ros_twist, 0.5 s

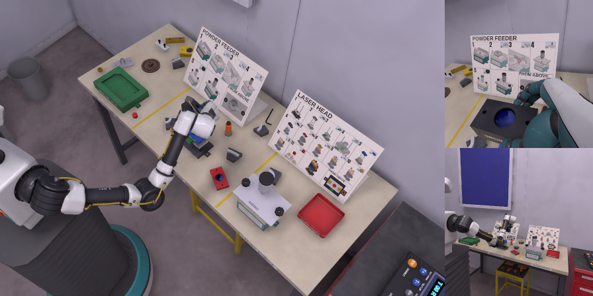R 626 -295 272, 13 68 -72, 98 -22 -3, 50, tips 15 14 124, 23 79 125, 6 79 125, -10 43 56, -22 41 51. Base. Camera -149 -911 1503, 46 30 -84, 54 -84 0

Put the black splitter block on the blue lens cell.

twist: {linear: {x: -0.001, y: 0.008, z: -0.013}, angular: {x: 0.01, y: 0.00, z: 0.00}}
gripper: {position: 0.035}
thumb: {thumb_x: -0.002, thumb_y: 0.000, thumb_z: 0.002}
index: {index_x: 0.000, index_y: 0.003, index_z: 0.002}
middle: {middle_x: 0.000, middle_y: 0.000, middle_z: 0.000}
ring: {ring_x: 0.000, ring_y: 0.000, ring_z: 0.000}
little: {little_x: 0.000, little_y: 0.000, little_z: 0.000}
cmd_vel: {linear: {x: 0.000, y: 0.000}, angular: {z: 0.000}}
